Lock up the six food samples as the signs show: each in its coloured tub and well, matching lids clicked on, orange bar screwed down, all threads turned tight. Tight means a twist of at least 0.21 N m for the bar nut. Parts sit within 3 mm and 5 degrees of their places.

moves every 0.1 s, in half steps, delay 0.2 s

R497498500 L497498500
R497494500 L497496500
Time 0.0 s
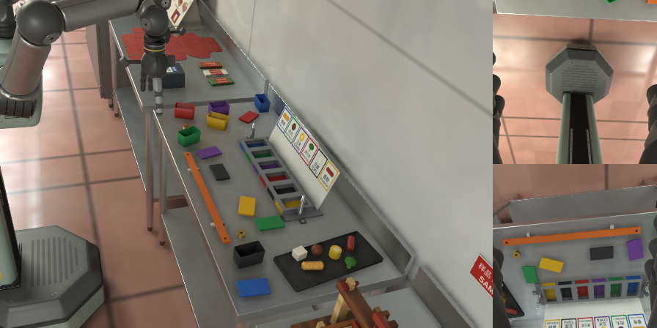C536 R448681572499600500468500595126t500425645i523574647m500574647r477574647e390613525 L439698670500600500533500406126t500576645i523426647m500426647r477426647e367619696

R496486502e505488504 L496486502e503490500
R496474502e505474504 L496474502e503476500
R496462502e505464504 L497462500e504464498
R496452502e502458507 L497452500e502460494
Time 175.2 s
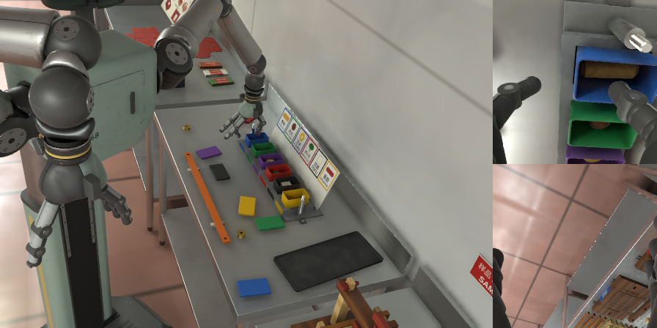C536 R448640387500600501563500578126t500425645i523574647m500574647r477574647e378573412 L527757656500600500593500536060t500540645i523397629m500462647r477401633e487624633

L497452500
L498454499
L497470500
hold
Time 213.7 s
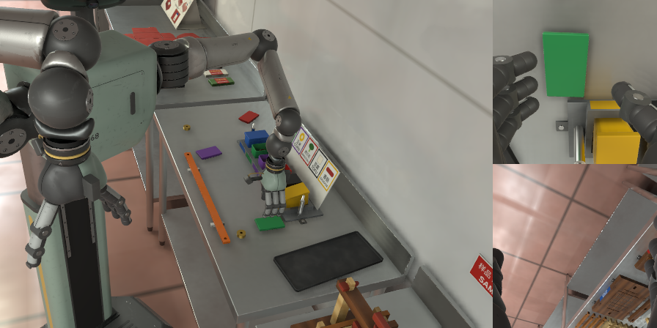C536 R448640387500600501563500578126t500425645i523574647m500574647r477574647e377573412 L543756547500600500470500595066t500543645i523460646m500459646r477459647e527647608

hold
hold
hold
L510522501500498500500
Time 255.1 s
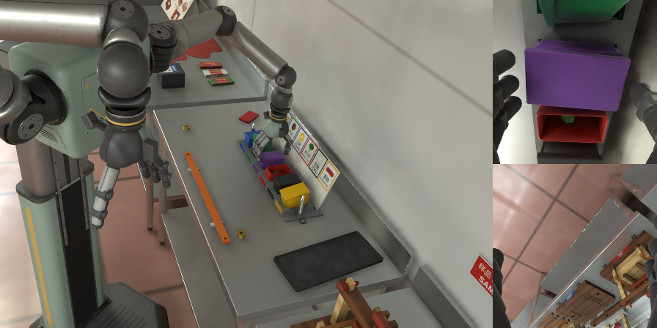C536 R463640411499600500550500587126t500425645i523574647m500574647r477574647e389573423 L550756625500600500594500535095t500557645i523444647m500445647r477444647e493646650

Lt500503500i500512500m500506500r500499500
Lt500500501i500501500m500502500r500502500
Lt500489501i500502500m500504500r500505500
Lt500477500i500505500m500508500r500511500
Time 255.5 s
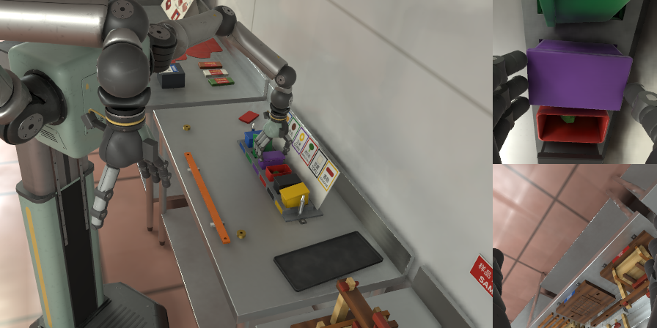C536 R463640411500600500550500587126t500425645i523574647m500574647r477574647e389573423 L550756625500600500594500534086t500556645i523454647m500452647r477450647e492646650

Lt500476499i500508500m500509500r500511500
Lt500474498i500513500m500514500r500515500
L496504499i500514499r500516499
L496506499t500478498i500512499r500515499
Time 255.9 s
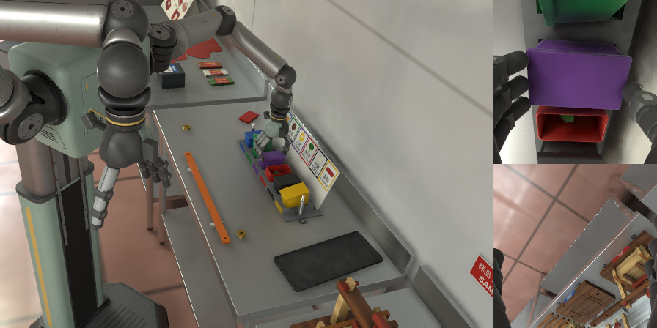C536 R463640411500600500550500587126t500425645i523574647m500574647r477574647e389573423 L550756625500600500594500535083t500552645i523453647m500452646r477451646e492646650

Lt500483499i500509500m500511500r500512500
Lt500487500i500505500m500507500r500509500
Lt500492500i500502500m500504500r500506500
hold
L497506500
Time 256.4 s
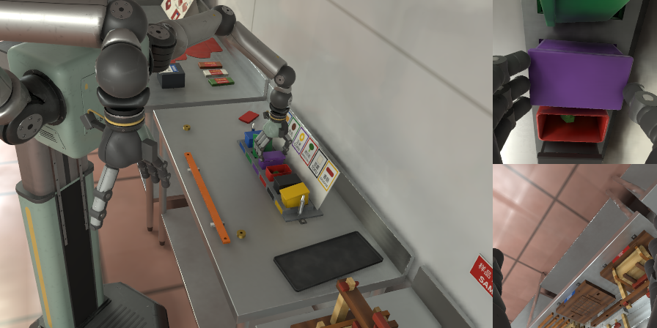C536 R463640410500600501550500587126t500425645i523574647m500574647r477574647e389573423 L550756625501600500594499535084t500554645i523454646m500452647r477452646e492646650

L497512500
L497518500t500493501r500505500
L497520500
L497522500499500502500i500505500m500506500r500506500
L497524500t500491501
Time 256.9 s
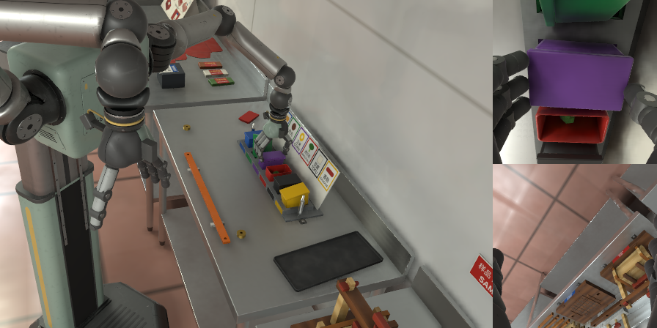C536 R462640410500600501550500587126t500425645i523574647m500574647r477574647e389573423 L550757625501600500594499535085t500554644i523453646m500452646r477452646e493646650

L497522500
Lt500488500i500507500m500506500r500507500
Lt500487500i500508500m500507500
Lt500486500i500509500m500508500
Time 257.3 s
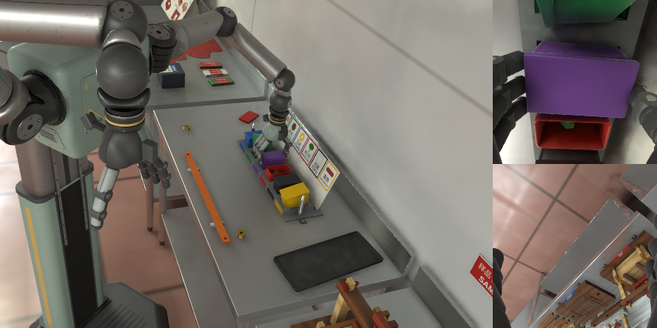C536 R463640410499600500550500587126t500425645i523574647m500574647r477574647e389573423 L550760624500600500594500535085t500555644i523452646m500452646r477453646e494647649

hold
Lt500484500i500510500m500508500r500507500
L497510500
L497514500t500483500i500511500m500509500r500508500
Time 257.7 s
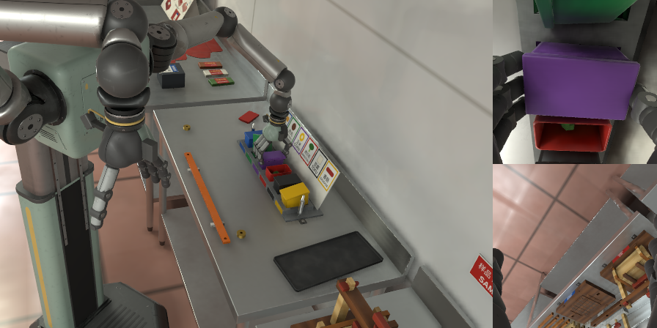C536 R463640410500600500550500587126t500425645i523574647m500574647r477574647e389573423 L550760624500600500594500535084t500555644i523452646m500453646r477454646e494647649

L496518502t500482500i500512500m500510500
L496520502t500482500i500512500m500512500r500509500
L496524502
L496522502t500480500i500513500m500512500r500509500
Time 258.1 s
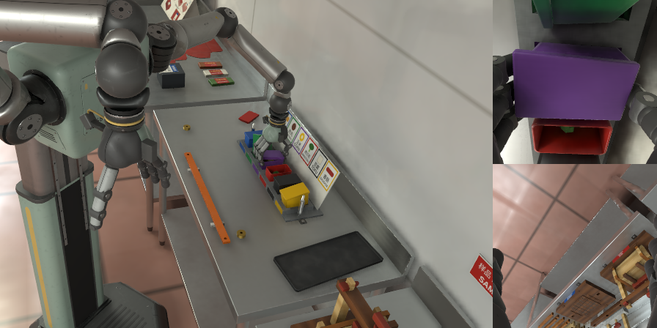C536 R462640410500600501550500587126t500425645i523574647m500574647r477574647e389573423 L550762624501600500594499535080t500552644i523454646m500454646r477457646e495647649

hold
L495512503t500478500i500514500m500513500r500505500
hold
Lt500476499i500515500m500515500r500505500
Lt500482500i500512500m500511500r500504500
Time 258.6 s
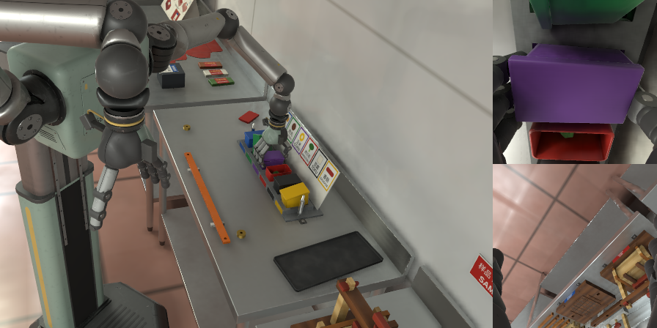C536 R462640410500600501550500587126t500425645i523574647m500574647r477574647e389573423 L550763624501600500593499535080t500551644i523454646m500454646r477460646e495647648

L495508503t500494500i500504500m500504500r500501500
L495504503t500501500i500499500m500499500r500499500
L495502503
Lt500501500i500499500m500499500r500499500
Lm500499500r500499500
Lt500503500i500497500m500497500r500496500
Lt500506500i500493500m500494500r500489500
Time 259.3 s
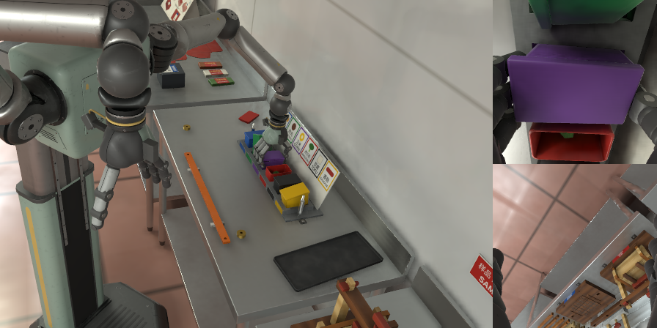C536 R463640410499600500550500587126t500425645i523574647m500574647r477574647e389573423 L550763624500600499594500535084t500554644i523452646m500452646r477459646e495647648

Lt500508500i500491500m500491500r500481499
Lt500509500i500490500m500490500r500476499
Lt500507500i500491500m500491500r500485499
Lt500504500r500495500
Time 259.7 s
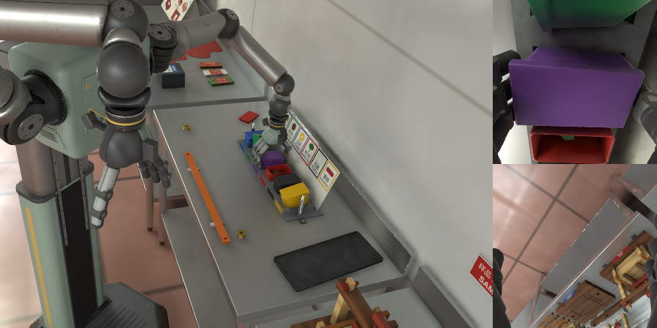C536 R463640411500600500550500587126t500425645i523574647m500574647r477574647e389573423 L550764625500600500594500535099t500560644i523444646m500444647r477442646e495647649

Lt500501501r500502501
hold
hold
hold
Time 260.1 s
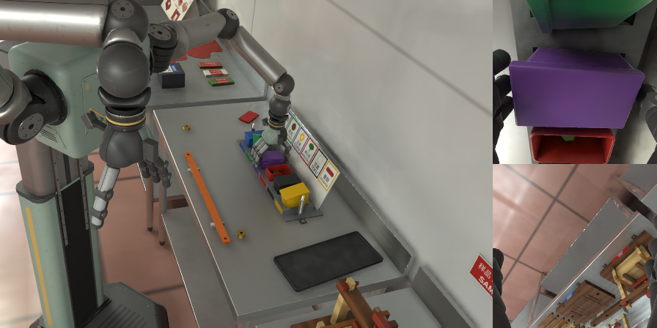C536 R463640410500600500550500587126t500425645i523574647m500574647r477574647e389573423 L550763625500600500594500535108t500564645i523438646m500438647r477438647e495647649

L497494500
L497476500
L498452499
L500428497
L497412500
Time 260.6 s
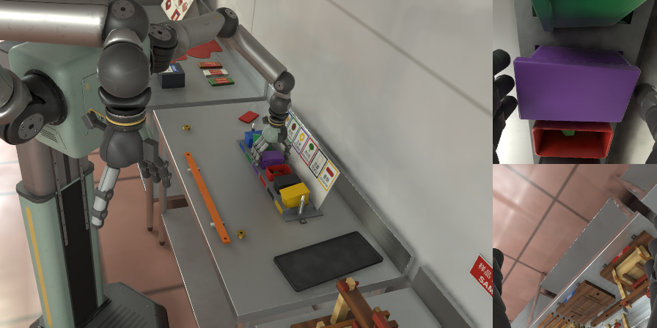C536 R463640411499600500550500587126t500425645i523574647m500574647r477574647e389573423 L550759625500600500594500535108t500564645i523438646m500438647r477438647e493646650

L494404510
L491404524
L480430549500500503500
L471460569
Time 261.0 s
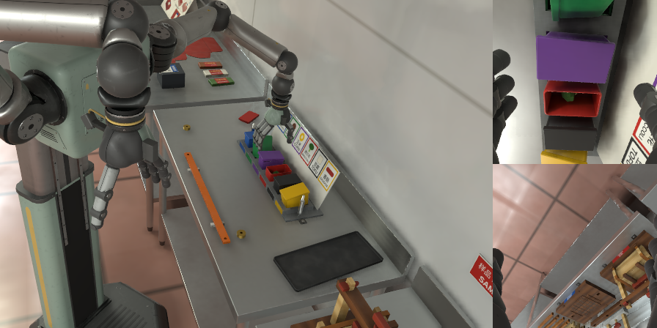C536 R463640410499600500550500587126t500425645i523574647m500574647r477574647e389573423 L549737628501600500594499535108t500564645i523438646m500438647r477438647e486642654

L469482571e463470513
L474490559e472464508
L485496534e487476503
hold
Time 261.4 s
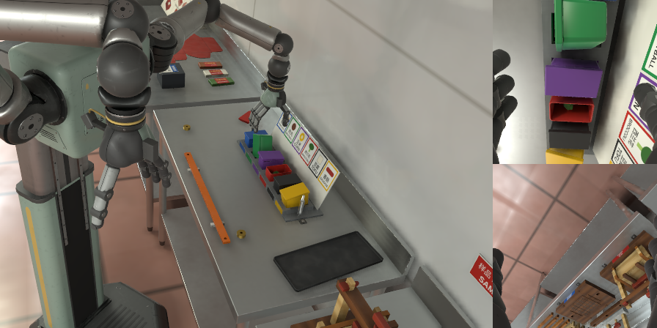C536 R463640411500600500550500587126t500425645i523574647m500574647r477574647e389573423 L543733641499600500594501535108t500564645i523438646m500438647r477438647e478636657

hold
hold
L499500492t500498500i500503501m500502500r500501500
L503504481t500494500i500506501m500505500r500505500
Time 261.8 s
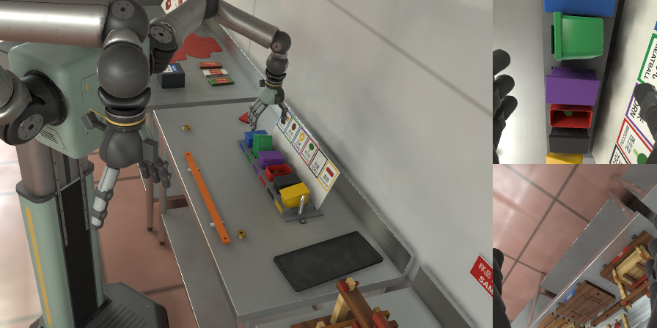C536 R463640410499600501550500587126t500425645i523574647m500574647r477574647e389573423 L543733643499600500594501535108t500564645i523438646m500438647r477438647e477635657

L506506474t500491500i500510500m500509500r500508500
L509508471t500489500i500511500m500511500r500511500
L509510468i500511500m500511500r500511500
L510514464t500494500i500511500m500511500r500512500
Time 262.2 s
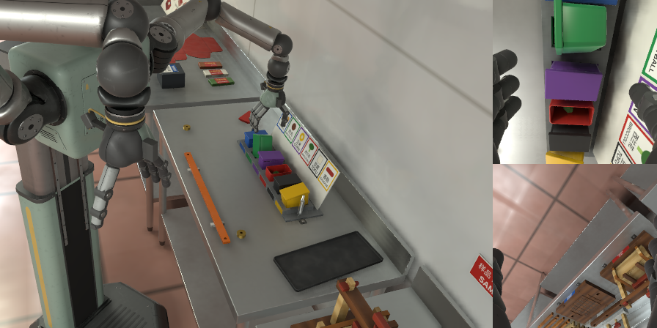C536 R463640411500600500550500587126t500425645i523574647m500574647r477574647e389573423 L545735638499600500594501535092t500556645i523447647m500446646r477445647e480637656

L510518464t500495500i500511500m500512500r500512500
L510522466t500494500i500510500m500510500r500511500
L508526472501500498500t500492499i500505500m500505500r500505500
L506528477t500491499i500504500m500504500r500504500
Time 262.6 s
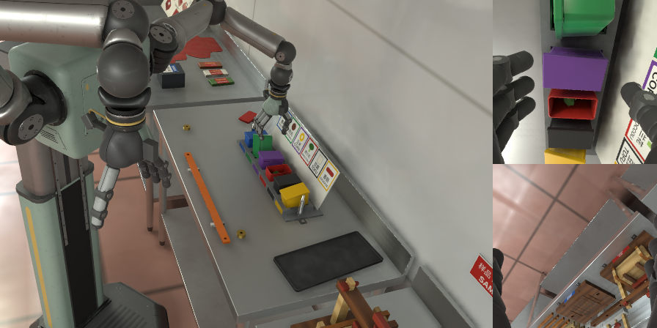C536 R463640411500600500550500587126t500425645i523574647m500574647r477574647e389573423 L547739630499600500594501535073t500550645i523460647m500459646r477459647e485639654

L501530483t500491500i500502500m500502500
L502528488t500497500i500504500m500505500r500505500
L500526494i500501500m500501500r500501500
L500522494t500497500
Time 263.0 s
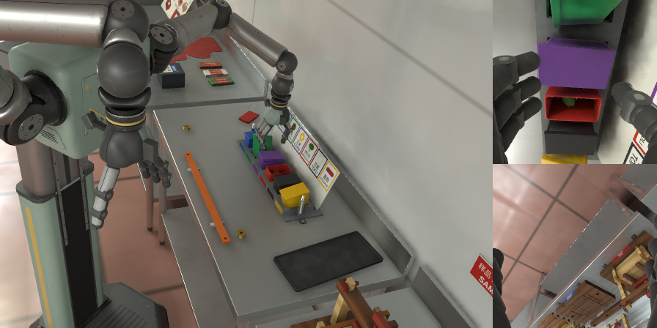C536 R463640411500600500550500587126t500425645i523574647m500574647r477574647e389573423 L549747626500600501594500535060t500542645i523464647m500464647r477464647e489642652

L498518496t500493500i500502500m500502500r500502500
L497514497t500487498i500506499m500506499r500506499
L496508499t500499500i500499500m500499500r500499500
Lt500502500
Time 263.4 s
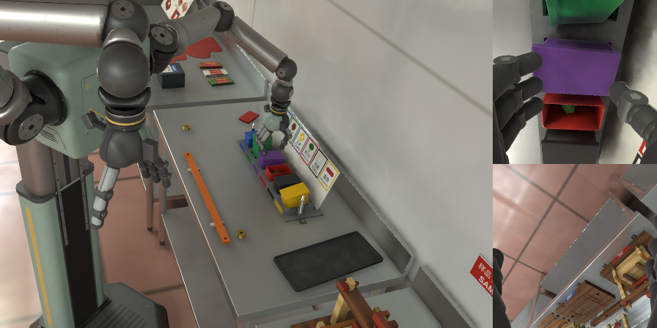C536 R463640411500600500550500587126t500425645i523574647m500574647r477574647e389573423 L549751626500600501594500535050t500535644i523467646m500467646r477467646e491643651

L498498499
hold
L498498499
L498504499
L497512497498502499500
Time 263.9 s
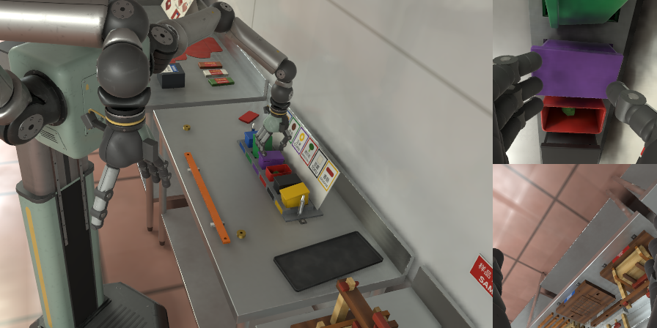C536 R463640411500600500550500587126t500425645i523574647m500574647r477574647e389573423 L549751626500600501594500535057t500538645i523464647m500463646r477463647e491643651

L496512499
L497508500500500500500
hold
hold
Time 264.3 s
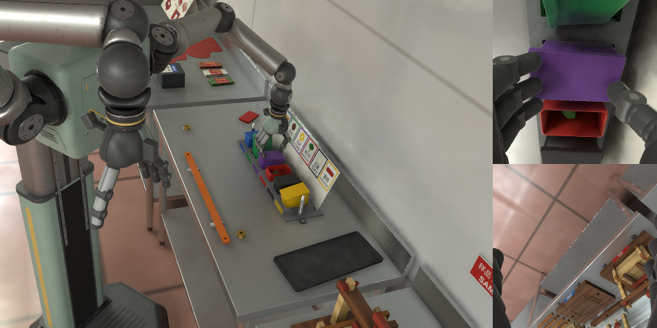C536 R463640411500600500550500587126t500425645i523574647m500574647r477574647e389573423 L549754626500600500594500534057t500538645i523463647m500463646r477463647e492644651

hold
L496500499
L496502499
hold
hold
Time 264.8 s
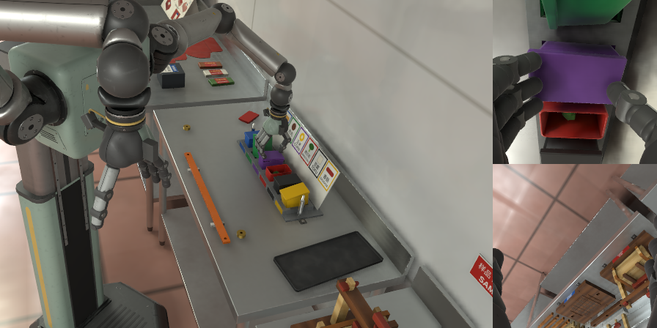C536 R463640410500600500550500587126t500425645i523574647m500574647r477574647e389573423 L549754626500600500594500534057t500538645i523463647m500463646r477463647e492644651

Li500499500
L500502500
L502502501
L503502503
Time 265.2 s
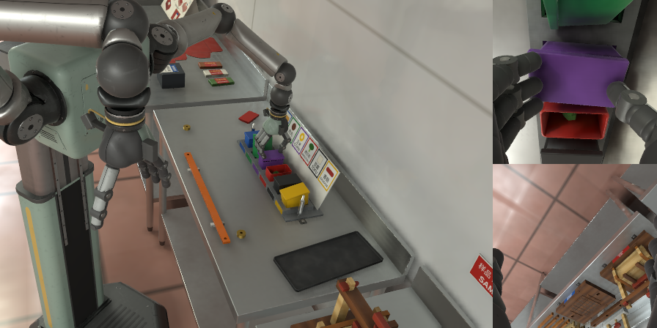C536 R463640410500600500550500587126t500425645i523574647m500574647r477574647e389573423 L549754626499600500594501534057t500538645i523463646m500463646r477463647e492644651

L503500503
hold
L502502501
hold
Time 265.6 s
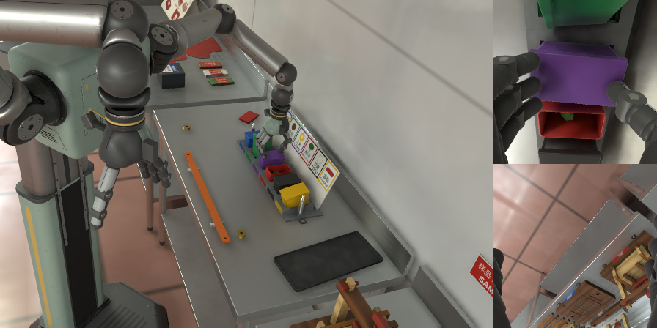C536 R463640410499600500550500587126t500425645i523574647m500574647r477574647e389573423 L550754626500600500594501534058t500538645i523462646m500463646r477463647e492644650

Li500501500
hold
hold
hold
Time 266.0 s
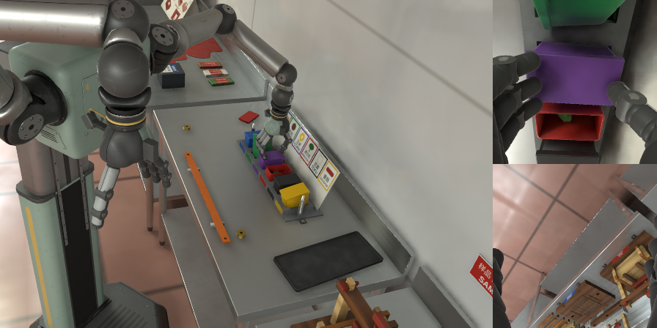C536 R463640411500600500550500587126t500425645i523574647m500574647r477574647e389573423 L550754626500600500594500534058t500538645i523463646m500463646r477463647e492644650

hold
L496502499
L496510499501498498500
L496514499
L496518499
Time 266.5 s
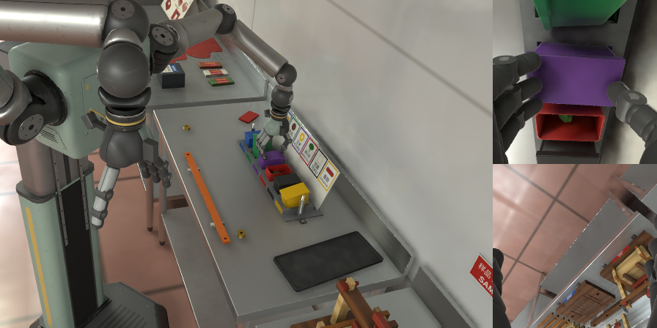C536 R463640411500600500550500587126t500425645i523574647m500574647r477574647e389573423 L550755626500600500594500535058t500538645i523463646m500463646r477463647e492644650

L496522499
L497524500499500502500
L499526502
Li500498501
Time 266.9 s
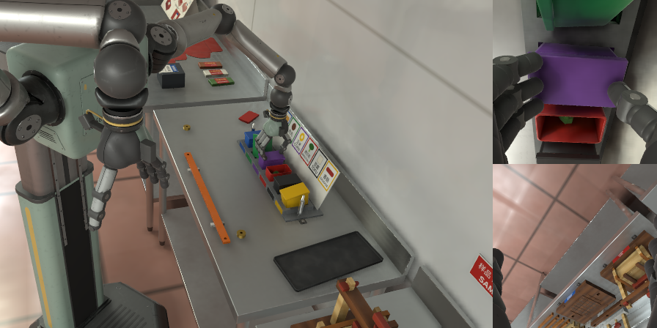C536 R462640410500600501550500587126t500425645i523574647m500574647r477574647e389573423 L550756626500600500594500535057t500539644i523464646m500464646r477464646e493645650

L497524500t500500501m500499501r500499501
Li500498502
Lm500498502
hold
L497526500
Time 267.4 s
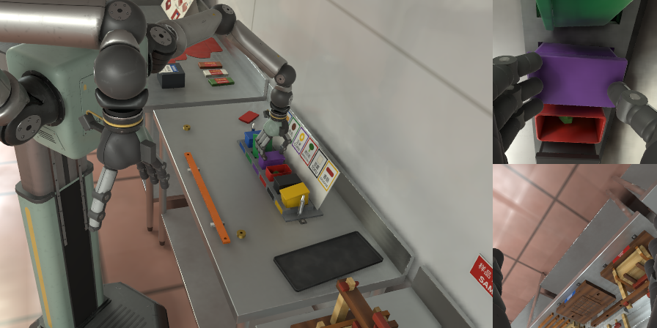C536 R462640410500600501550500587126t500425645i523574647m500574647r477574647e389573423 L550755626500600500594500535057t500539645i523464646m500464646r477463646e493645650

hold
Lt500500501i500497501r500499501
Le505496497
Re498500499 Lm500497501r500498501e509494495
L494528500i500497502
hold
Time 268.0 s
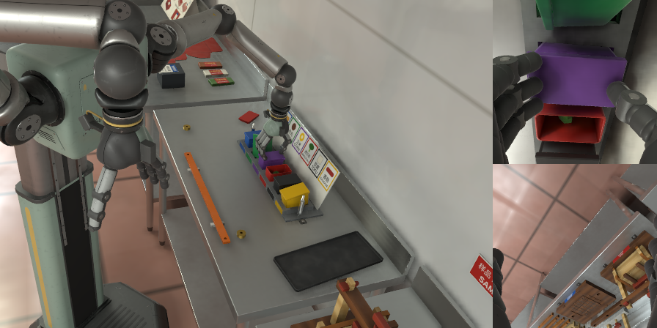C536 R462640410500600501550500587126t500425645i523574647m500574647r477574647e389573423 L550755626500600500594500535057t500538645i523463646m500463647r477463647e493644650

Lr500499501
Re499500502 Le507500495
Lt500501500
Li500497501
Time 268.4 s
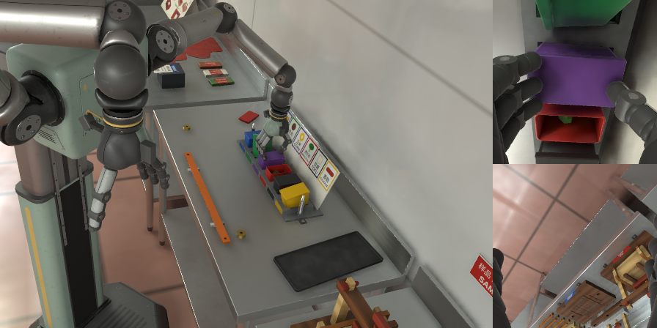C536 R462640410500600501550500587126t500425645i523574647m500574647r477574647e389573423 L550755626500600500594500535057t500538645i523463647m500463647r477463647e494643649

Re500500500 Lt500502500e507500495
hold
Re500500500 L493528502t500502501e507498495
Le505498497
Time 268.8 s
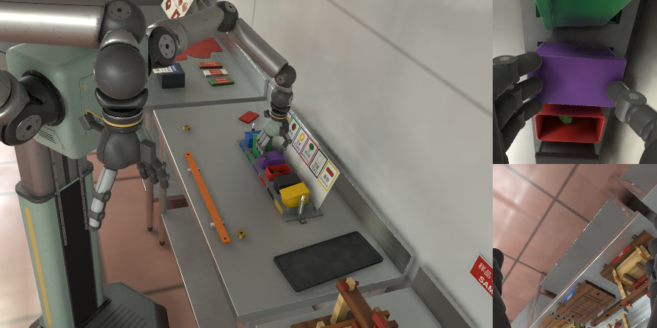C536 R462640410500600501550500587126t500425645i523574647m500574647r477574647e389573423 L550755626500600500594500535057t500538645i523463647m500463647r477463647e495641648

Le507498495
hold
L492528504t500503501e512494492
Le512490492
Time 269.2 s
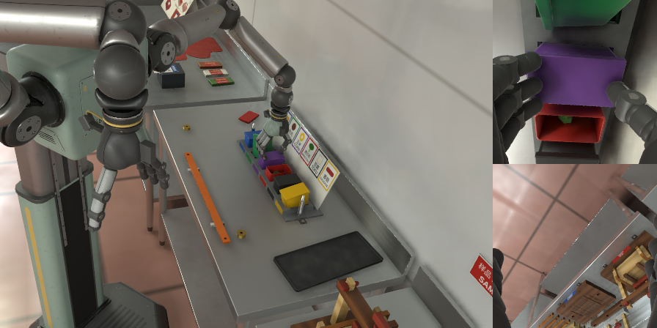C536 R462640410500600501550500587126t500425645i523574647m500574647r477574647e389573424 L550755626500600500594500535057t500538645i523463647m500463647r477463647e496638647

Le513494490
Le515494489
L493528505t500503500i500496501e517492486
Lm500497501e518490484
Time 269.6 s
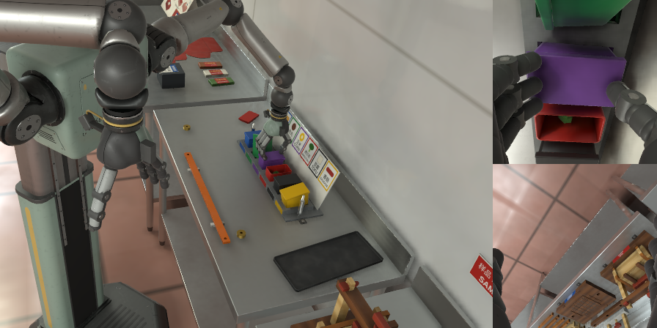C536 R462640410500600501550499587126t500425645i523574647m500574647r477574647e389573423 L550755626500600500594500535057t500538645i523463647m500463647r477463647e500632644

L492526506t500504500e517484483
L492504504507498504500t500508501i500492501m500493501r500495501e524470471
L492472504518498510500t500513500i500488500m500488500r500490500e532460459
L494454516531500519500t500515500i500489500m500486500r500485500e546462442
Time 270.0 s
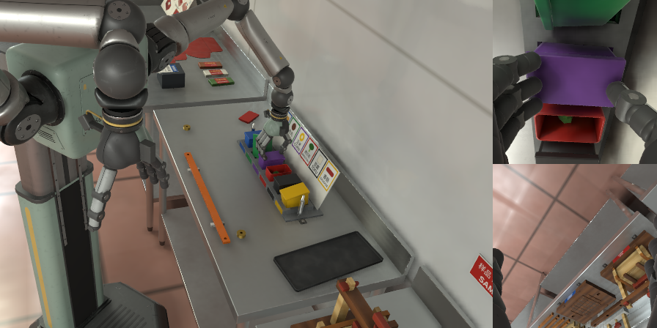C536 R462640410500600501550500587126t500425645i523574647m500574647r477574647e389573423 L550755626499600500594501535058t500538645i523463647m500463647r477463647e504626639

L490452531543502526500t500507499i500495499m500494499r500492499e565470416
L483466538548500527500t500502499i500499499m500499499r500497499e573496407
L487484544542500525500r500501500e565514413
L488498545531500519500i500501500e551528433
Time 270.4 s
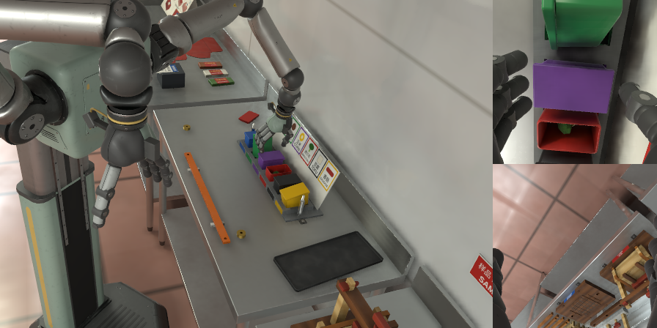C536 R463640411500600500550500587126t500425645i523574647m500574647r477574647e389573424 L548747631484595526593506536083t500551645i523451647m500451647r477451647e516620624

L491502529518500510500t500499500m500501500r500501500
hold
L496498502500500500500
hold
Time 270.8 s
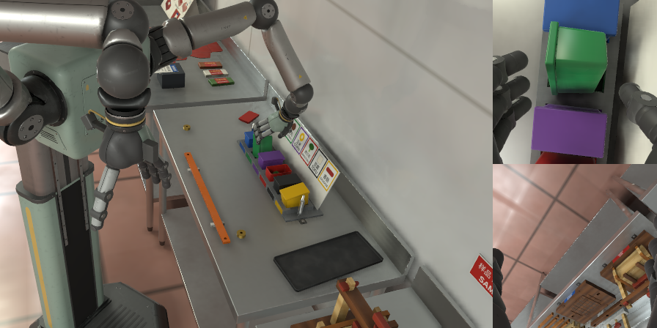C536 R463640410499600500550500587126t500425645i523574647m500574647r477574647e388573423 L547747639473586544592510537080t500550644i523452647m500452646r477452647e522623615

L496506502
L490532515499500502500
L481554529499500504500
L479554532
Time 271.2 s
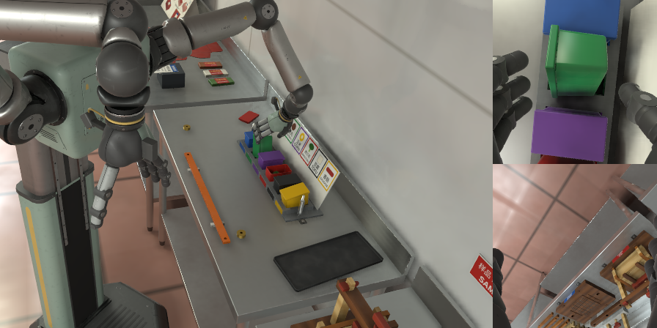C536 R463640410500600501550500587126t500425645i523574647m500574647r477574647e388573423 L546750640473586543592510537079t500549645i523453647m500453646r477453647e523626615

L485538524499500502500
L491516511
hold
hold
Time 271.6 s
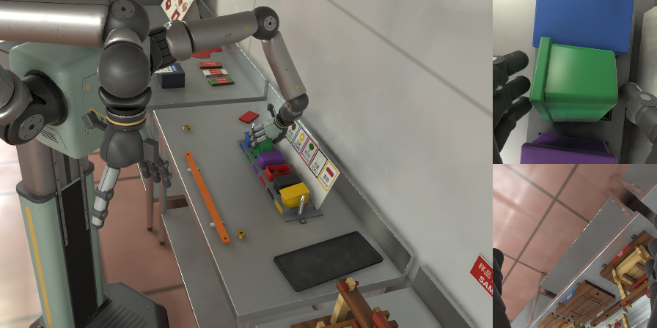C536 R463640411499600500550500587126t500425645i523574647m500574647r477574647e388573423 L543759645471586543592513538079t500549645i523453647m500453646r477453647e524632616

hold
L497500500
Li500501500m500501500r500501500
Lt500496500i500504500m500505500r500504500
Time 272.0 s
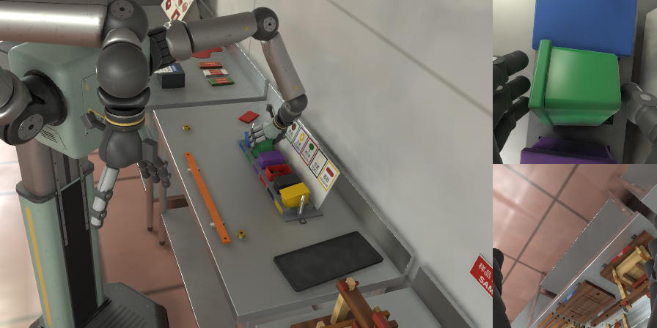C536 R463640410500600501550500587126t500425645i523574647m500574647r477574647e388573423 L543758645471586543592513537079t500549645i523453647m500453646r477453647e524632616

L498500499500500497500t500493500i500508500m500508500r500508500e504498493
L500484497t500490500i500510500m500510500r500510500
L498456496t500490500i500511500m500511500r500512500
L489432485497500500500t500490500i500505500m500505500r500505500
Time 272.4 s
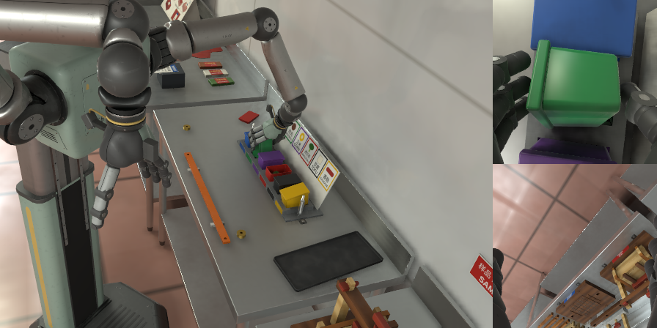C536 R463640411499600500550500587126t500425645i523574647m500574647r477574647e388573423 L543759645472586542592512537070t500546645i523457647m500458646r477458647e524631616

L478422471494504498500t500496500i500505500m500505500r500505500
L465436452484510494500t500498500i500501500m500501500r500501500e458422525
L455458439471518491500t500494499i500503499m500504499r500503499e452418520
L450476435461522491500t500489498i500505499m500506499r500505499e445426525
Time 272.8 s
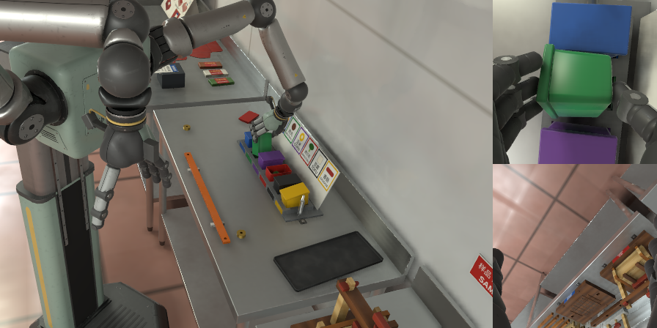C536 R463640411499600500550500587126t500425645i523574647m500574647r477574647e388573423 L540745641474588540593511535058t500540645i523465647m500464647r477464647e516617621

L450486435455524491500t500486498i500506499m500507499r500506499
L453494437452526491500t500486498i500507500m500509499r500506500
L458500438450528494500m500510499r500504500
L459502443450526497500t500487498i500508499m500510499r500505500
